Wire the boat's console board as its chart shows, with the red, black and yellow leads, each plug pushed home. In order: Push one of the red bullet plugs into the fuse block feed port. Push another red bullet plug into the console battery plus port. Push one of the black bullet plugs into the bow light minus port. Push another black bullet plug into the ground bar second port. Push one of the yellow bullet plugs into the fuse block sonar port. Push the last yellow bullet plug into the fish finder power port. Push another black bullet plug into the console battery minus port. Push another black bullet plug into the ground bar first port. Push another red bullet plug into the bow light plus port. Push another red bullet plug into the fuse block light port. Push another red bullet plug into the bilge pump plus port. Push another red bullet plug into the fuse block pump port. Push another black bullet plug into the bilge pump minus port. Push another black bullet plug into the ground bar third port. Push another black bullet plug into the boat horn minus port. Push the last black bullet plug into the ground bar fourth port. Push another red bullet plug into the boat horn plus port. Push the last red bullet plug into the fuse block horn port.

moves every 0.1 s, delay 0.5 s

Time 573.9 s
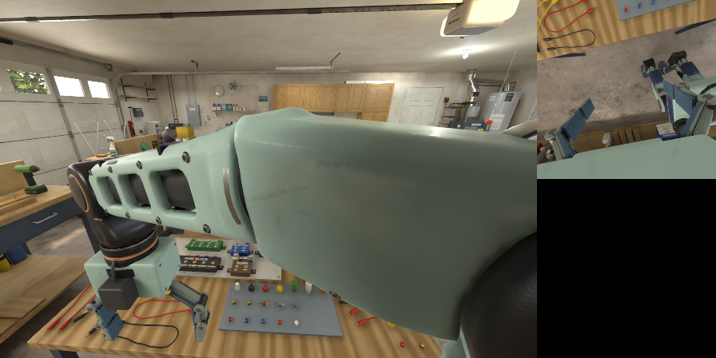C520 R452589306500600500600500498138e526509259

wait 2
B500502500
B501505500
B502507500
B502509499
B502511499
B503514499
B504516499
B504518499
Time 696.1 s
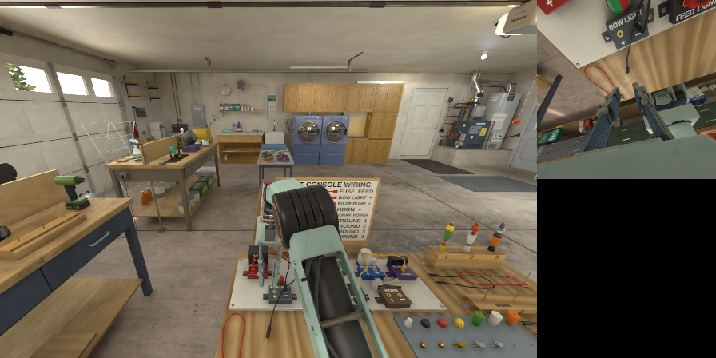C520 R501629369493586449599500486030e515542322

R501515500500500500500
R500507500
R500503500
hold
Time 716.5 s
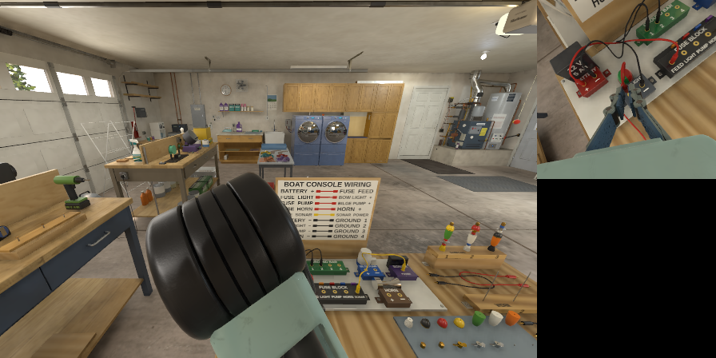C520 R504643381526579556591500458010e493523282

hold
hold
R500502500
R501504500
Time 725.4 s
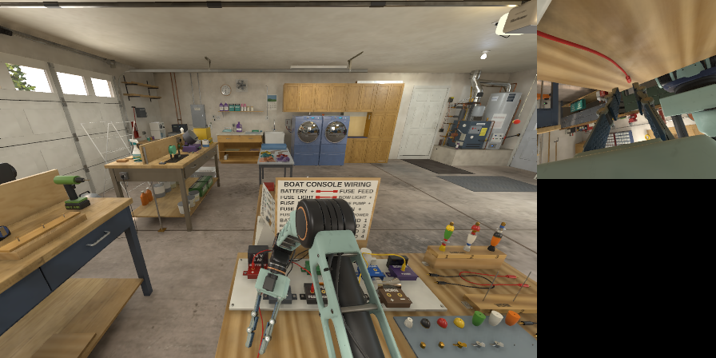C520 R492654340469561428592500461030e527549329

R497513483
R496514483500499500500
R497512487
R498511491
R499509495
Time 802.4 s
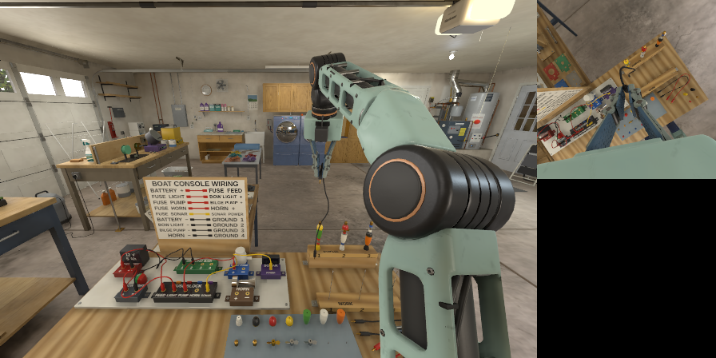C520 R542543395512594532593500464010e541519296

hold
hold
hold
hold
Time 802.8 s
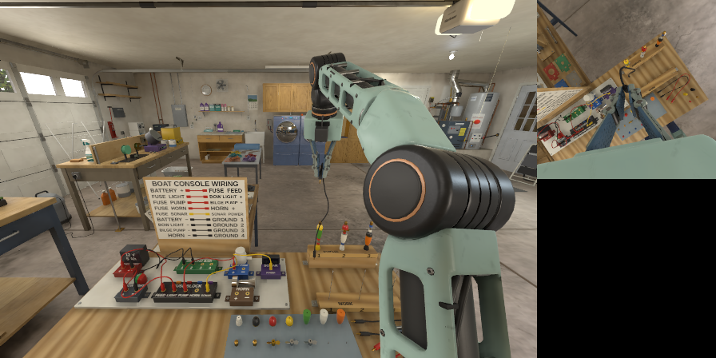C520 R542543395512594532593500464010e541519296

hold
hold
R500505500
R500511500
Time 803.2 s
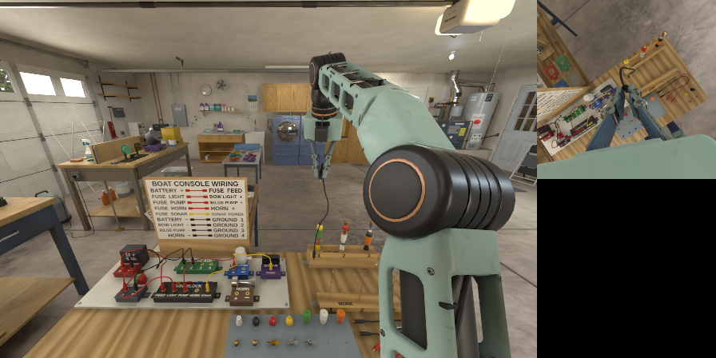C520 R542543395512594532593500464010e541519296

R500520500
R499528500e505494487
R499535500
R497539499
R492538496
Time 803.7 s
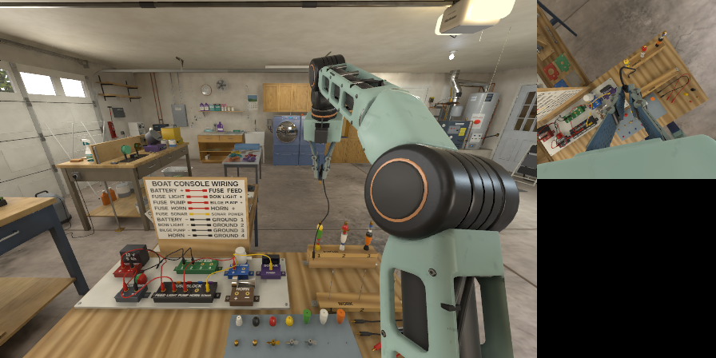C520 R542545395512594532593500464010e541518295

R487536493
R482530490
R477528487
R474526485
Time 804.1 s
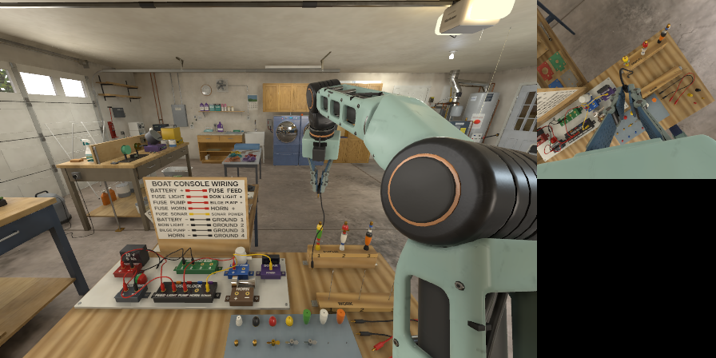C520 R542558396512594532593500464010e542516290

R473526485
R473526487500499500500
R471527491501497500500
R470530498502494500500
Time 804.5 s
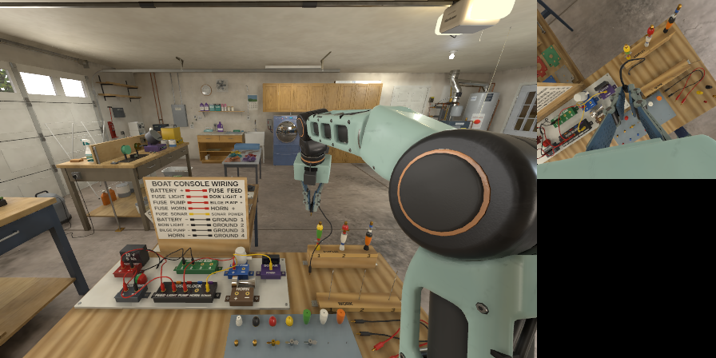C520 R535574392513594532593500464010e541514284

R468531505504491499500
R468532512505489499500
R466533516507487499500
R466533518507486499500
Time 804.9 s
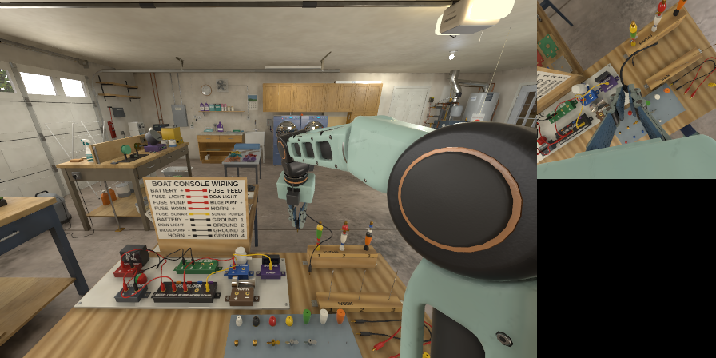C520 R523585387513594533594500465010e537512279

R465534517507485500500
R465534518507485501500
R465534518508486501500e496512525
R464534518508486501500
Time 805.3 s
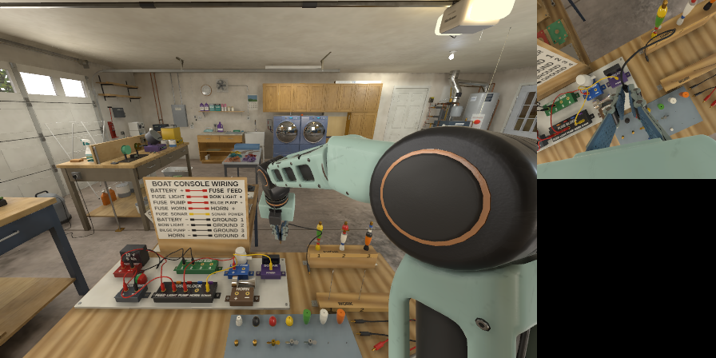C520 R509599390509591540598500479010e535513282

R466533518507486501500
R469532516506487501500
R474532514506489501500
R482529509505493501500
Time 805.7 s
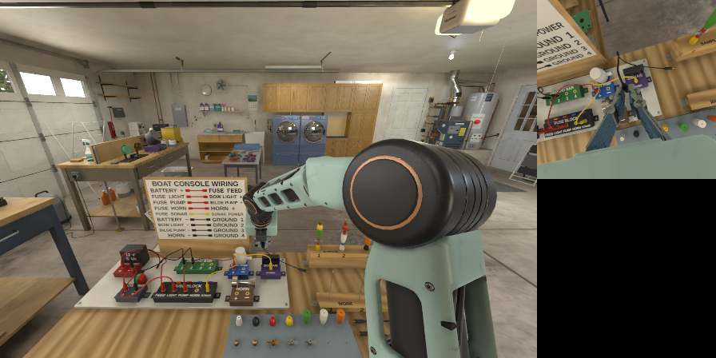C520 R494615398500586550600500501010e533516292

R489527506503496501500
R495523503
R499519501500499500500
R500511500
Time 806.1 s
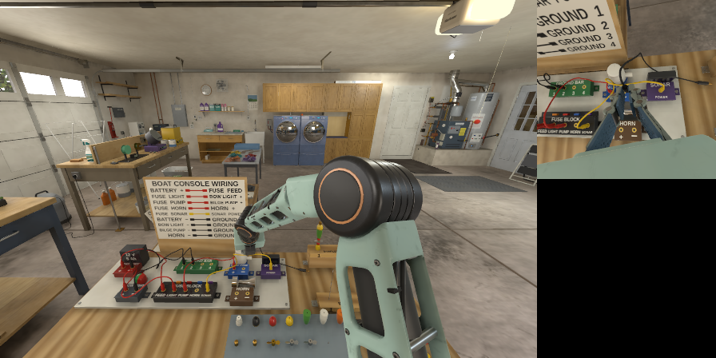C520 R479629405488581557598500520010e529523303

R501507500
hold
hold
hold
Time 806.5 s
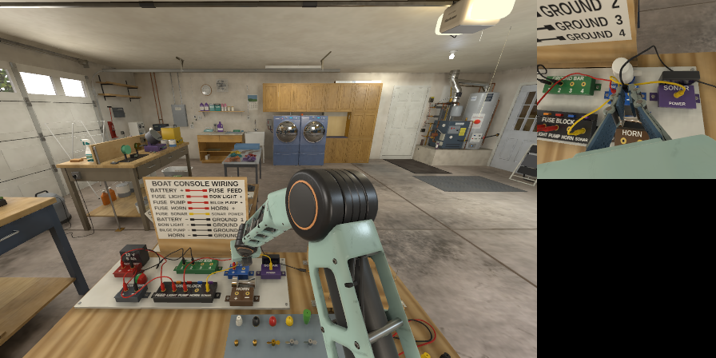C520 R474641407484579559597500526010e520528308

hold
hold
R500502501
R500504501501500500500
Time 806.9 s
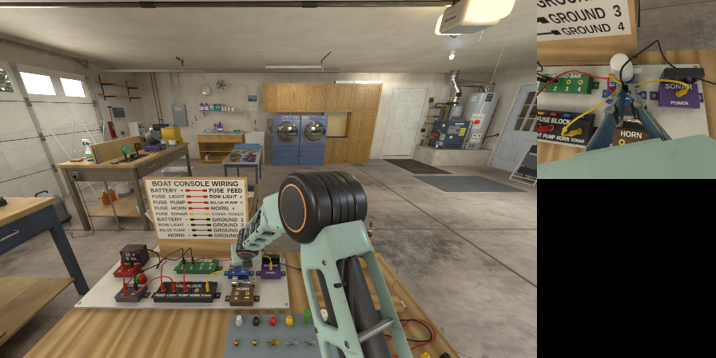C520 R475644407484579559596500526010e518529309

R501506501
R501506501
R501506501
R500505501
R500504500
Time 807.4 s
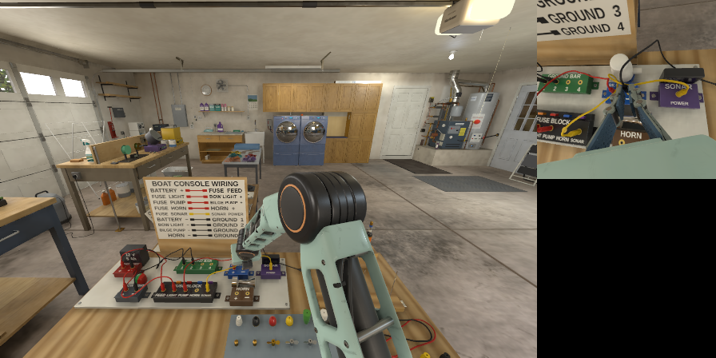C520 R475644408484579559597500526010e517529309

R500504500
R500503500
R500502500e497501500
Re498500500
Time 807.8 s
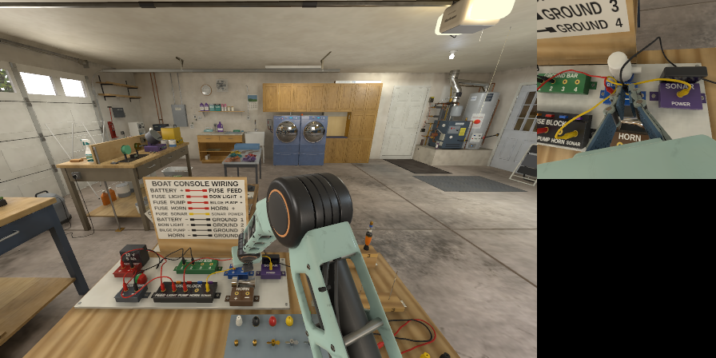C520 R475647408484579560597500526010e513530309

hold
hold
hold
R501503500
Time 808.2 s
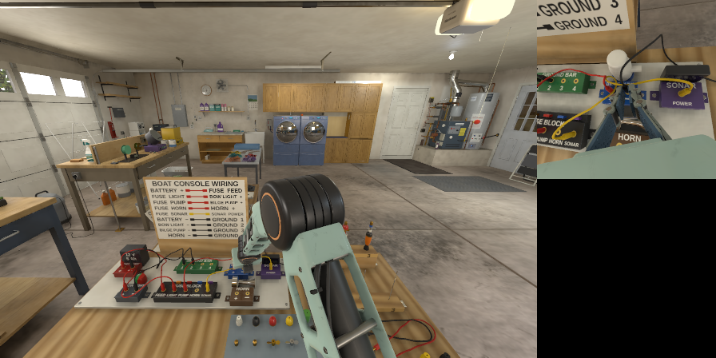C520 R475648408484578560596500526010e511531309

R501507499
R501512498e476505496
R501513499e467509492
R501513499e469511493
R500516500499501499500e475511497
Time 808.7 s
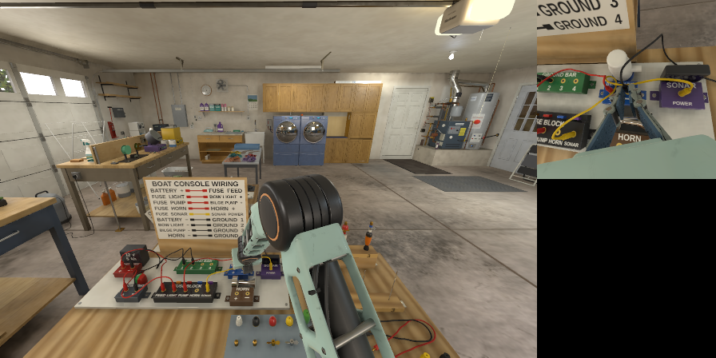C520 R475648408484578560597500526010e510531309

R500515500e485509501
R501512499e494506503
R501509499e506501505
R500505500e515497507
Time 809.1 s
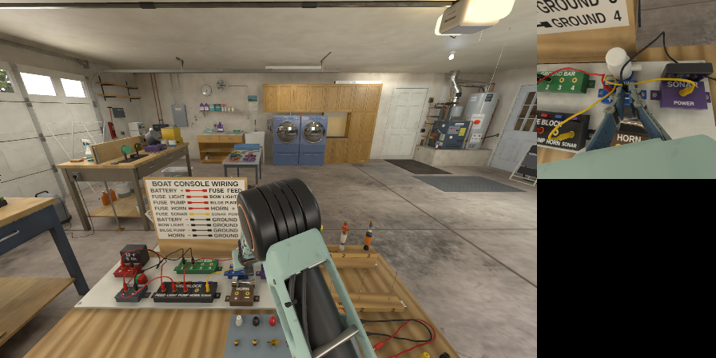C519 R475650408483578560596501527010e501532307

R500502500e522495509
R500499500e523494509
R500498501e516497506
hold
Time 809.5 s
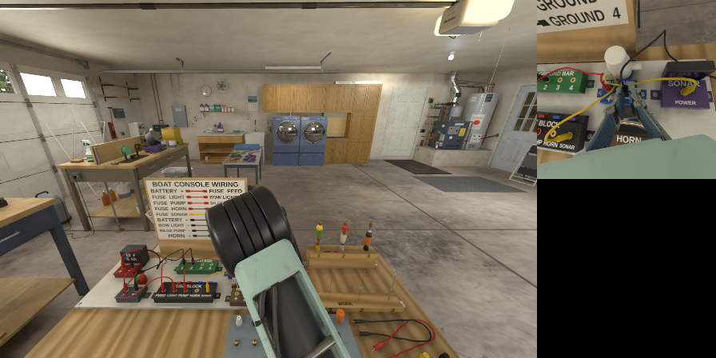C519 R475652408483577561597500526010e493535305

hold
hold
R500498500501500500515e492500495
Re492500495
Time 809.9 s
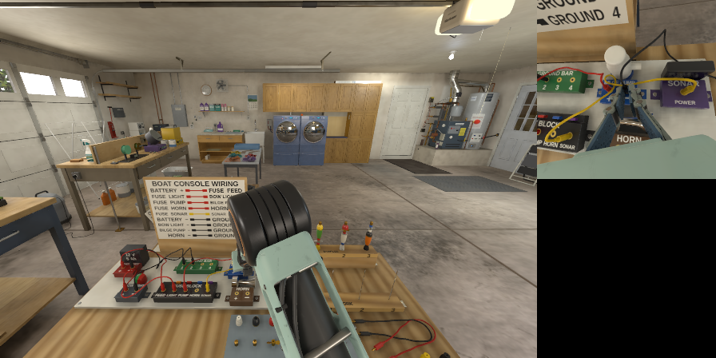C520 R475651408484578560597500526010e501533307

R500499500500500500500e497500498
hold
R500500499e508498503
R500496497e524494507
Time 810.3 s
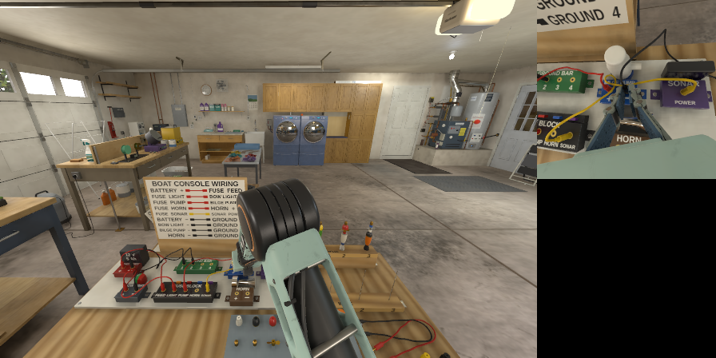C520 R475651408484579560597500526010e503533307

R501488497500499500500e541490509
R501479496499498500500e550489507
R502473494496496499504e553491504
R502470494494494498500e552494503
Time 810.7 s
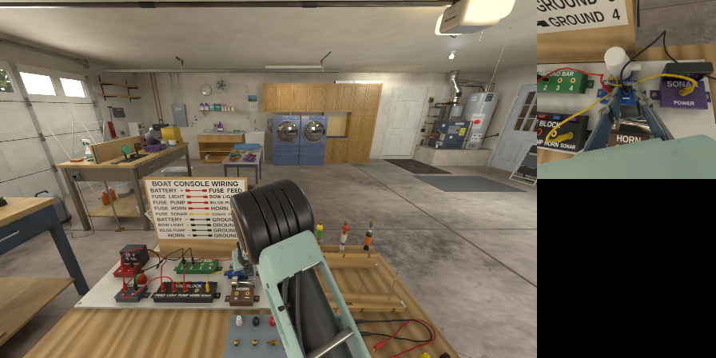C520 R475651408484578560597500526026e501533306

R502468496492492497500e548499505
R502465498489490496500e544505508
R502462499487488495500
R504462499487487495500
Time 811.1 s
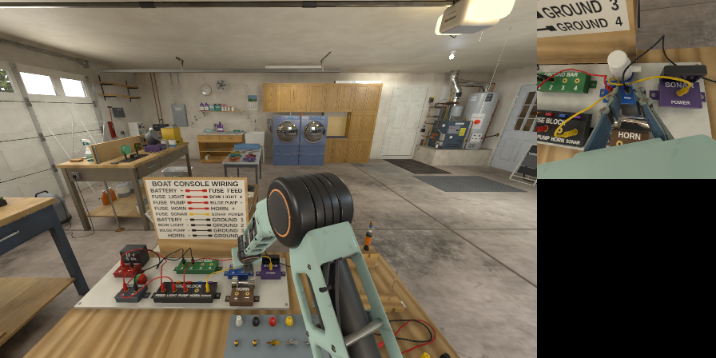C520 R475645407484579560596500527026e516529309

R505462500488486494500
R508462501488487493500
R510463502488487492500
R512465502489488492500
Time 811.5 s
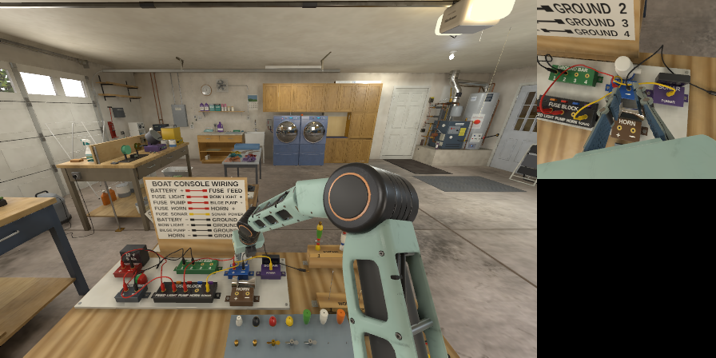C520 R477631405482586548593499537030e537528311

R516466502490488491500
R520467501490487490500
R524471499490488490500
R529476496491488489500
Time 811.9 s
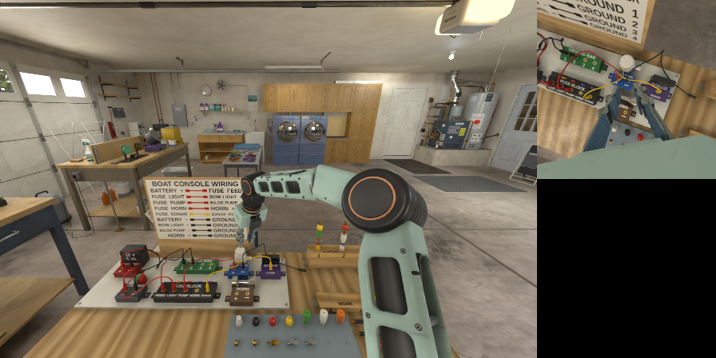C520 R479613404483595527583500555030e543533315

R533482494492488488500
R537491494492488487500
R537501495492488487500
R537511499493488486500
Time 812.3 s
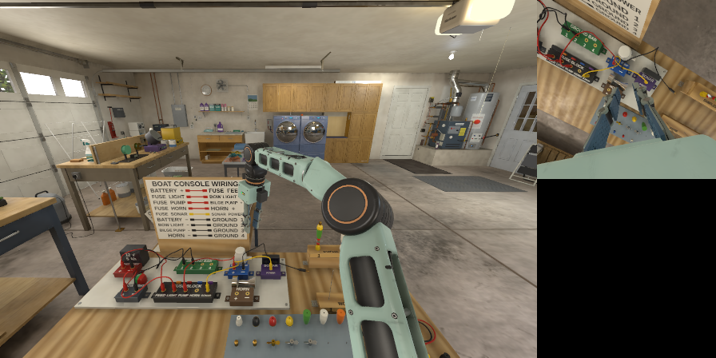C520 R487597404491599509571500571030e536539322

R533520504494488486500
R527527508494487487500
R522530511495487487500
R518533514496488486500
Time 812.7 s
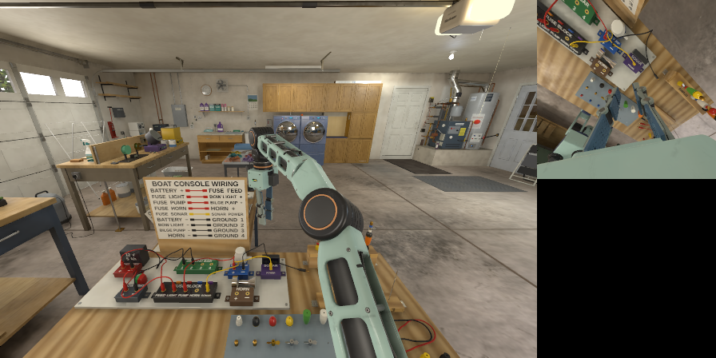C520 R501589401506600495556500583030e528546327

R515536516496488486500
R510538517497488486500e489525511
R509540517498488486500
R507542516499488488500
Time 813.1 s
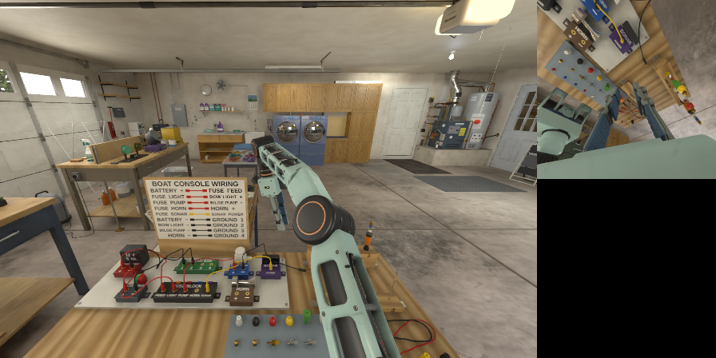C520 R515596402526596488539500592030e527551331

R505544515499489489500
R503546513500492492500
R501547512500495495500
R501546509500497497500
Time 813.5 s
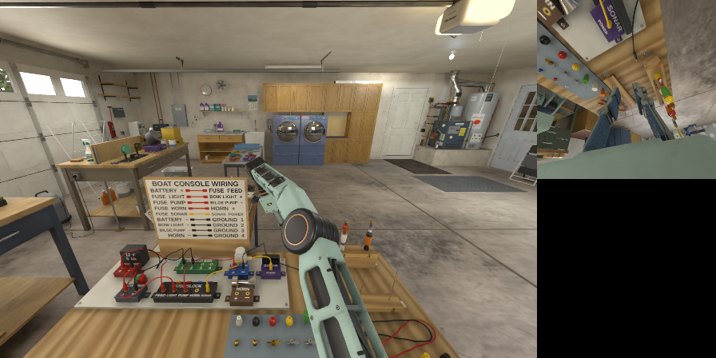C520 R522612409547587489522500598030e522561335

R499542507
R500532505
R500524502
R499515501
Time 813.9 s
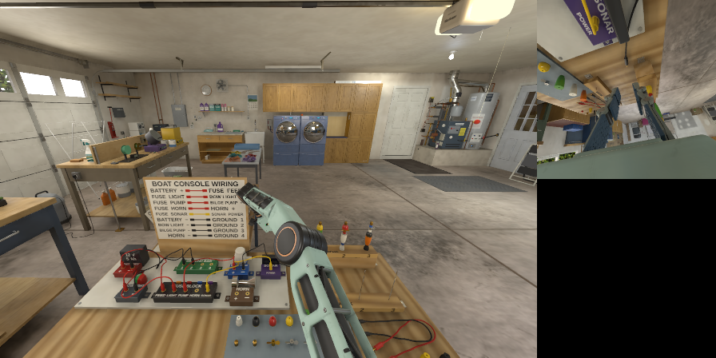C520 R525631415562578496507500600030e518571339

R499508500
R500503500
hold
hold
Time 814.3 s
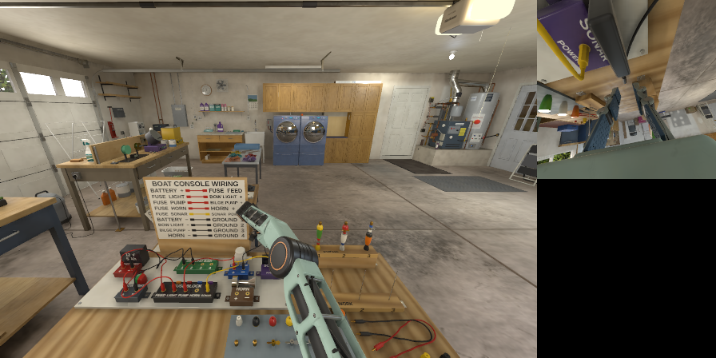C520 R525649418565576497504501600030e515583341

R503502500500500500494
R508504499
R515508497
R519511496e521490501
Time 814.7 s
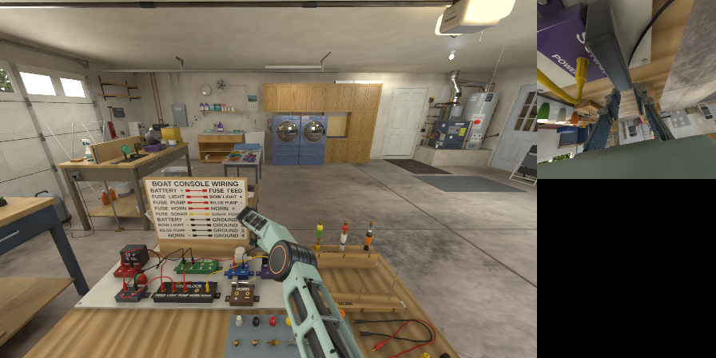C520 R525654419564576497504500600030e515585341

R518512497500501501500e520495501
R516512497e515498502
R510510498e509500501
R505508499
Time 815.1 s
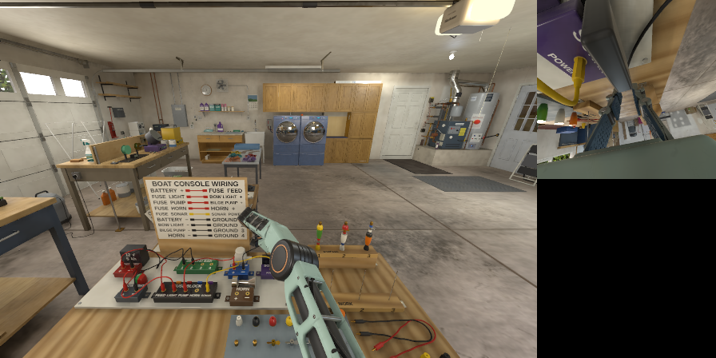C520 R526655418564576497504500600024e516584342

R502506500
R501503500
R501503500500500500477
hold
